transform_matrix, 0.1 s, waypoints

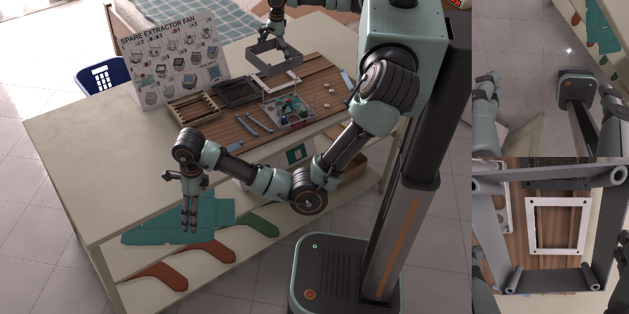R 419 -523 169, 2 2 -100, 70 -71 0, 126, tips 0 -93 133, 12 89 137, -12 89 137. L 513 317 192, 0 0 -100, 0 -100 0, 126, tips 0 75 145, 12 -74 147, -12 -74 147. Base. Camera 221 1083 1214, 16 -68 -71, -98 -20 -2
right matrix: 0.713 0.701 0.020 0.419 0.700 -0.713 0.023 -0.523 0.030 -0.003 -1.000 0.169; gripper: 0.126; thumb: 0.000 -0.093 0.133; index: 0.012 0.089 0.137; middle: -0.012 0.089 0.137
left matrix: 1.000 0.000 -0.003 0.513 0.000 -1.000 0.000 0.317 -0.003 0.000 -1.000 0.192; gripper: 0.126; thumb: 0.000 0.075 0.145; index: 0.012 -0.074 0.147; middle: -0.012 -0.074 0.147
base: 0.000 0.000 0.000

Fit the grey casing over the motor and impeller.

right matrix: 0.703 0.711 0.019 0.413 0.710 -0.703 0.031 -0.491 0.035 -0.008 -0.999 0.176; thumb: 0.000 -0.082 0.139; index: 0.012 0.080 0.141; middle: -0.012 0.081 0.141
left matrix: 1.000 0.000 -0.001 0.512 0.000 -1.000 -0.001 0.317 -0.001 0.001 -1.000 0.193
base: -0.001 0.000 0.000
